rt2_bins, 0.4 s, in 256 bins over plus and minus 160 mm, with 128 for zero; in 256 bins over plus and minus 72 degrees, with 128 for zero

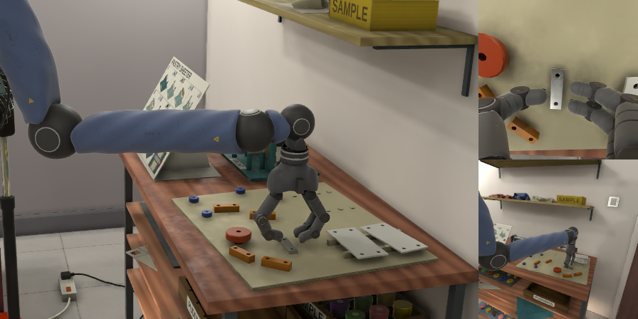R 405 -855 788, -1 0 -100, 75 -67 0, 30, tips 0 -27 158, 15 25 160, -15 26 161. Base. Camera -1007 -1558 1464, 82 49 -30, 52 -85 4

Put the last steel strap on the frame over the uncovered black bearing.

0 128 128 118 128 128 128 204 128 128 128 128 128 128 128 128 128 128 128 128
